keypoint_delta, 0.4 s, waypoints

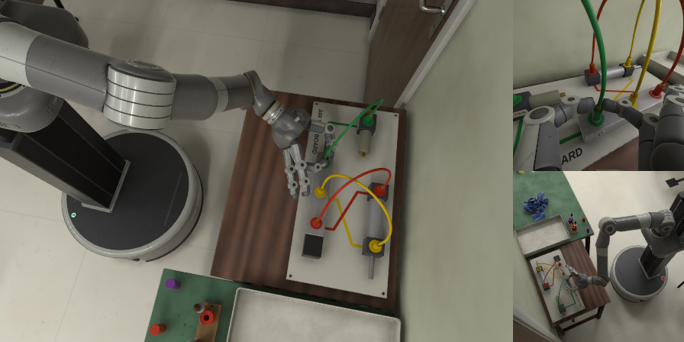R 159 915 365, 75 33 -56, -60 -1 -80, 9, tips 0 -18 158, 30 119 162, 0 15 161, -30 125 157. Camera 1008, -3 94 34, 100 3 0

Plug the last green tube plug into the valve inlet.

R501504500494500492505500506t500512492i500494505m500479486r500491508
